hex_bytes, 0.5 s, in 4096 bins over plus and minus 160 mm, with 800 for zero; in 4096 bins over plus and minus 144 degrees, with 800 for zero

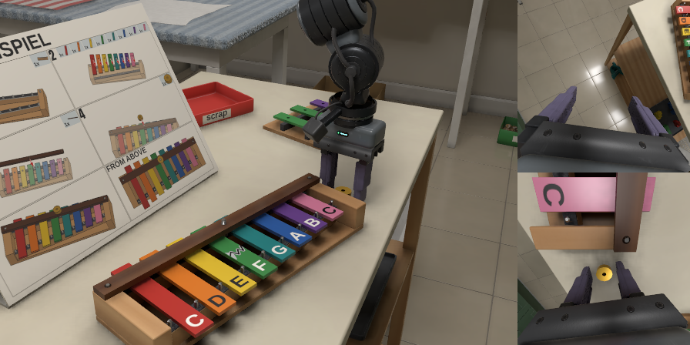R 142 459 816, 0 100 0, -84 0 54, 44. L 362 310 449, -39 91 -17, -49 -5 87, 94. Base. Camera 474, 1 47 88, 100 -2 0

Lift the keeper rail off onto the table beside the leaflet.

82281263380480580797F800800800800800800000800800800
